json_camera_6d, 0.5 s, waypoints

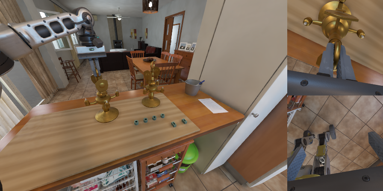R 386 136 183, 0 85 52, 94 18 -30, 110. L -227 -108 465, 0 86 52, -82 30 -49, 7. Base. Head 20 31. Camera 429, 0 -85 -52
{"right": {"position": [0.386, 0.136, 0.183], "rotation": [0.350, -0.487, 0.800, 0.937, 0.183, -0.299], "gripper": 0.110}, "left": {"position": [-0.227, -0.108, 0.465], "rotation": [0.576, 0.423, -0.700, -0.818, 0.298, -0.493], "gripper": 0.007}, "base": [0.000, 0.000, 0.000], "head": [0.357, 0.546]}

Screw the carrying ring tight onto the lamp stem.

{"right": {"position": [0.387, 0.136, 0.183], "rotation": [0.350, -0.486, 0.801, 0.937, 0.182, -0.299], "gripper": 0.110}, "left": {"position": [-0.227, -0.109, 0.465], "rotation": [0.466, 0.457, -0.757, -0.885, 0.241, -0.399], "gripper": 0.000}, "base": [0.000, 0.000, 0.000], "head": [0.357, 0.546]}
